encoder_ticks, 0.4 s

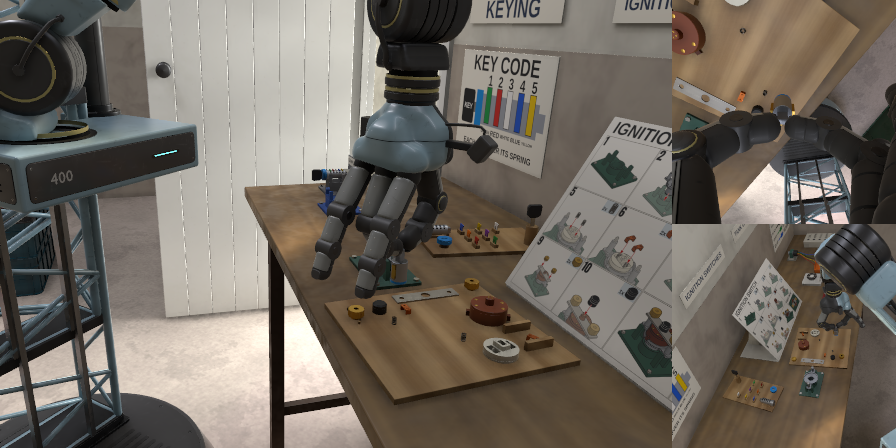R joints -42 39 -52 111 41 50 72, 666 30 129, 0 0 -100, -24 -97 0, 3, tips 0 -15 158, 30 100 174, 0 11 160, -30 103 173. Torso joints 468. Camera 887 -555 376, -44 83 -33, 88 48 3
1570,2496,1457,3312,2511,2620,2871,3,0,-15,158,30,100,174,0,11,160,-30,103,173,468

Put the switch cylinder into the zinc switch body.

1419,2482,1411,3366,2529,2612,3104,0,0,-12,156,30,96,176,0,5,157,-30,95,176,468
